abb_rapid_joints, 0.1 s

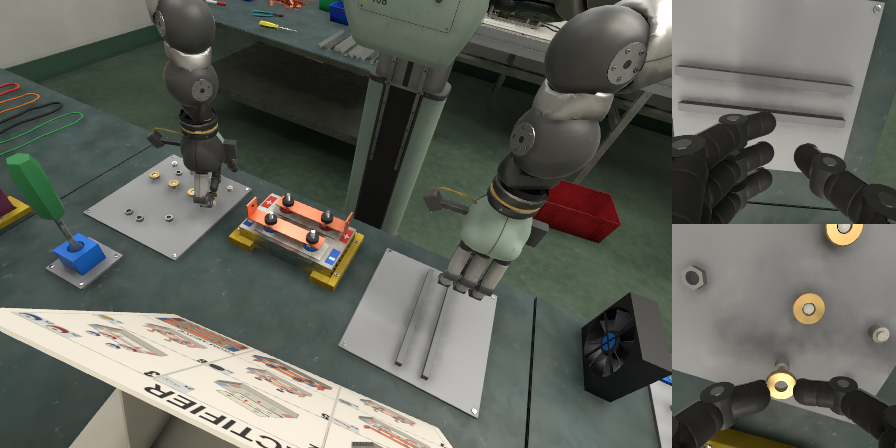R joints 103 34 -123 102 -62 5 -49, 520 -199 31, 0 0 -100, -90 -43 0, 14, tips 0 -18 128, 23 93 137, 0 13 130, -23 91 138. L joints 111 47 -118 104 -74 11 148, 525 281 119, 0 -1 -100, -100 -5 0, 13, tips 0 16 145, 23 -15 146, 0 -15 147, -23 -15 147. Torso joints 726. Base. Camera 903 200 517, -66 -23 -72, -44 89 12
T_ROB_R: MoveAbsJ [102.7,33.7,-123.3,101.8,-62.1,5.0,-49.1], vmax, fine, tool0;
T_ROB_R: g_MoveTo 13.5;
T_ROB_R: Set_thumb [0.0,-17.9,128.5];
T_ROB_R: Set_index [23.0,92.7,137.4];
T_ROB_R: Set_middle [0.0,13.4,130.0];
T_ROB_R: Set_ring [-23.0,91.4,138.3];
T_ROB_L: MoveAbsJ [110.7,46.8,-117.9,103.7,-74.2,10.9,147.5], vmax, fine, tool0;
T_ROB_L: g_MoveTo 13.4;
T_ROB_L: Set_thumb [0.0,16.4,144.6];
T_ROB_L: Set_index [23.0,-14.8,146.4];
T_ROB_L: Set_middle [0.0,-14.7,146.5];
T_ROB_L: Set_ring [-23.0,-14.7,146.5];
Set_torso [726.0];
Set_base [0.0,0.0,0.0];

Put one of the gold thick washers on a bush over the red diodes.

T_ROB_R: MoveAbsJ [106.7,33.5,-121.2,104.2,-65.4,8.1,-46.7], vmax, fine, tool0;
T_ROB_R: g_MoveTo 0.0;
T_ROB_R: Set_thumb [0.0,-15.9,127.4];
T_ROB_R: Set_index [23.0,93.2,137.3];
T_ROB_R: Set_middle [0.0,9.7,128.7];
T_ROB_R: Set_ring [-23.0,91.4,138.5];
T_ROB_L: MoveAbsJ [110.6,46.9,-117.9,103.7,-74.1,10.8,147.5], vmax, fine, tool0;
T_ROB_L: g_MoveTo 14.4;
T_ROB_L: Set_thumb [0.0,17.1,144.9];
T_ROB_L: Set_index [23.0,-15.2,146.6];
T_ROB_L: Set_middle [0.0,-14.9,146.8];
T_ROB_L: Set_ring [-23.0,-14.8,146.7];
Set_torso [726.9];
Set_base [0.0,0.1,0.0];
